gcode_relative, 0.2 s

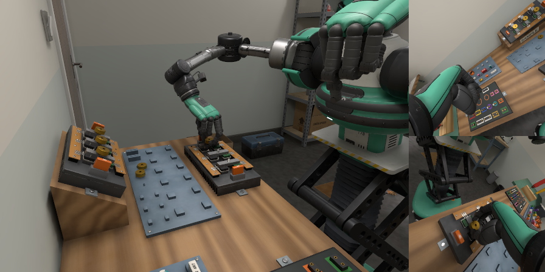R 431 -195 68, 1 -1 -100, -52 85 -1, 18, tips 15 33 123, 23 67 126, 6 64 124, -10 40 63, -21 39 56. L 432 243 305, 0 0 -100, -100 1 0, 0, tips 21 -44 81, 17 -48 125, 6 -43 74, -10 -40 66, -22 -38 60. Base. Camera 736 500 387, -36 -85 -38, -92 39 0

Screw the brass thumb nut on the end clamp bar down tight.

T1 G91 G1 X-0.3 Y-0.2 Z0.3 A-0.2 B0.0 C-9.4 S1.9
T1 M100 (index) -0.3 -1.8 0.0
T1 M100 (middle) 0.5 -1.1 1.0
T1 M100 (ring) 0.0 -0.1 -1.0
T1 M100 (little) 0.1 1.0 -0.8
